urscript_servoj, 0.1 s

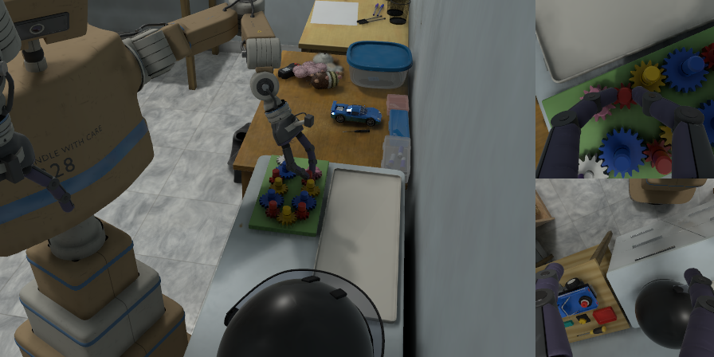R joints 167 11 -146 85 -85 72 37, 344 -277 357, 0 0 -100, 0 100 0, 126, tips 0 -74 146, 0 74 147. L joints 121 82 -123 134 -64 -25 -131, 380 417 51, 53 2 -85, 4 -100 -1, 13, tips 0 15 146, 0 -14 146. Torso joints 432. Base. Camera 921 -544 856, -45 66 -60, 83 56 0
servoj([2.9178, 0.1968, -2.5500, 1.4798, -1.4819, 1.2624, 0.6401]) # right
rq_move(0) # right
set_thumb([0.000, -0.074, 0.146]) # right
set_index([0.000, 0.074, 0.147]) # right
servoj([2.1169, 1.4304, -2.1391, 2.3466, -1.1247, -0.4429, -2.2902]) # left
rq_move(230) # left
set_thumb([0.000, 0.015, 0.146]) # left
set_index([0.000, -0.014, 0.146]) # left
set_torso([0.432])
set_base([0.000, 0.000, 0.0000])

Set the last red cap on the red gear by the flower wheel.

servoj([2.1158, 1.4313, -2.1402, 2.3467, -1.1242, -0.4424, -2.2911]) # left
rq_move(254) # left
set_thumb([0.000, 0.008, 0.143]) # left
set_index([0.000, -0.005, 0.142]) # left
set_base([0.000, 0.000, -0.0003])
